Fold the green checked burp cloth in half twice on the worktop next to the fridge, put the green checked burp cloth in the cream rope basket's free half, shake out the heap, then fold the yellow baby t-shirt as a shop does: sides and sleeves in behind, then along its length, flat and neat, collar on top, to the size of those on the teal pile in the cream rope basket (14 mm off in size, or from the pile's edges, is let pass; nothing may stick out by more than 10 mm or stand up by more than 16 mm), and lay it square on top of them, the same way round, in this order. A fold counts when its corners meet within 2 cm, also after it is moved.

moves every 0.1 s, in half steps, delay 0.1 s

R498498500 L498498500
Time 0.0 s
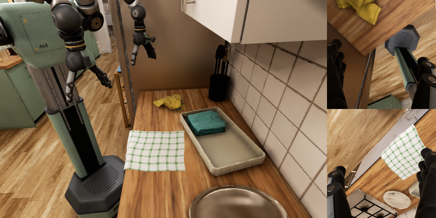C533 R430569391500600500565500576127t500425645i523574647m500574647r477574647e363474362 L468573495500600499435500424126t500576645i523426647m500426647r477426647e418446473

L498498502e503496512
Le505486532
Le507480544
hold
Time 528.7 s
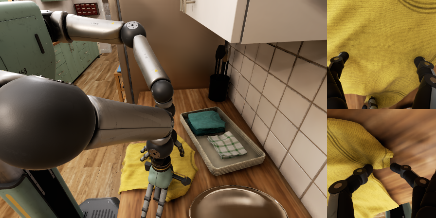C533 R494644337500600501462500407030t500476645i523600631m500523646r477603629e467524286 L499641379500600501600500510119t500570645i523397629m500433647r477397629e468529433

R496488500 L498480502498504496500t500490500m500509500
R496490500t500502500i500502498m500499500 L494482501495508492500t500489500m500510500
R498492500t500503499m500496499r500499501 L486484500491512491500t500491500m500511500
R498494500500502500500t500507498i500499500m500491498r500496504 L482484498491514489500t500493500m500511500
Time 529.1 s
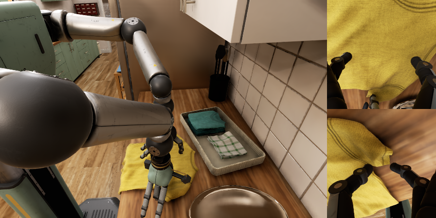C533 R494642337500600501462501407030t500476645i523600631m500523646r477603629e466523285 L499637379502600499600498507103t500562645i523400631m500441647r477400631e468526436

R498496500502510502500t500502500i500503497m500499500r500499500 L477484496491514489500t500494500m500512500
R500498500505516506500t500499500i500503498r500501499 L471484493491514489500t500494500m500512500
R500500500507520507500i500505495 L467486492489514487500t500493500m500512500
R500498500507520507500i500504496 L463486490489516487500t500492500m500512500
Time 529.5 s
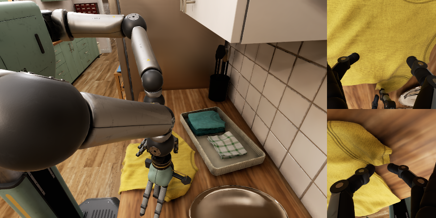C533 R494641336499600502458501409021t500480644i523598633m500518646r477600631e466523284 L495634378509599492600490498084t500555645i523400631m500453647r477400631e468524444

R502498500507520505500 L459486488491516489500t500491500m500512500
R502498500507520505500 L459488488491514489500t500491500m500505500
R502498498505518506500 L456490487491514487500t500491500m500505500
R504498498505518508500 L452490487491514487500t500491500m500504500e498496516
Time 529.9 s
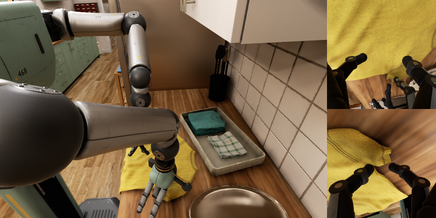C533 R495642336494599508443503418026t500477645i523602629m500520646r477603629e465525281 L487631375518597483597480487061t500546645i523400631m500467647r477400631e467522450

R504498498507520507500 L452490485491514489500t500491500
R504498498507520505500 L454490485491514489500t500490500m500502500
R506498497507520505500 L454492485489516489500t500497499m500506499
R504498498507520505500 L456496487489516489500m500501500
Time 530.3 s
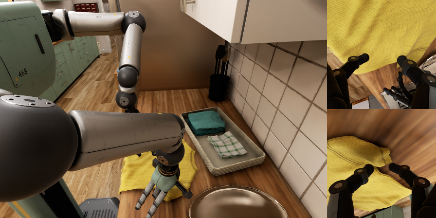C533 R496642336491599514431504428026t500477645i523602629m500520646r477603629e463527279 L477629371525593474593469478048t500536645i523400631m500471647r477400631e467522453

R506498497505520506500 L458498486491514487500t500497500
R506498497505520508500 L460498484492514485500t500497500m500501500
R508498495507520507500 L460502484494516481500t500494499i500500499m500507498r500500499
R508498495507518505500 L460506484495516474500t500498500i500498498m500498500r500498498e499524488
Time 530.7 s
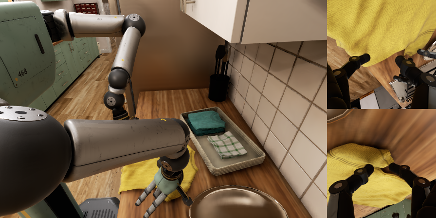C533 R498642335489597520421503439026t500477645i523602629m500520646r477603629e462529276 L468629367530588464586459470043t500533645i523400631m500473647r477400631e466526455

R508498495507520505500 L458510480497514470500i500496497r500496497e504530477
R506500495507520505500 L460514480497514472500i500497498m500495501r500497498
R508500495507518505500 L460518480497514472500i500497497r500497497e497540474
R508498497505516506500 L462518482497514472500e499536468
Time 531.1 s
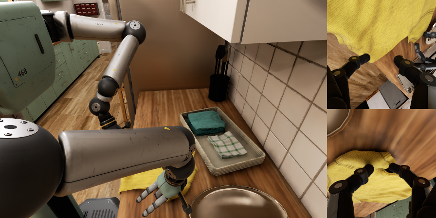C533 R500642334488596526412502452026t500477645i523602629m500520646r477603629e460531274 L460631363543580458572442462042t500531645i523399630m500472646r477399630e466532451

R504498498502512504500 L468516487498510478500t500499500i500498498r500498498e505514449
R502498498502508502500 L479512492498508482500e509492437
R500498500502504502500 L480508486497508486500e499520468
R500498500502504502500 L482506486497508486500e480570520
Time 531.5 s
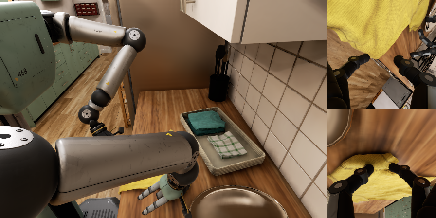C533 R501642333488595530408501460026t500477645i523602629m500520646r477603629e459532273 L454635360552572454558431457042t500531645i523400631m500471647r477400631e467536441

R500498502500504500500 L483510492497506486500e461608548
R498498504500504500500 L481514496495504487500e448618542
R498496504 L477516492493502489500e446604520
L474520485491504489500e446590504
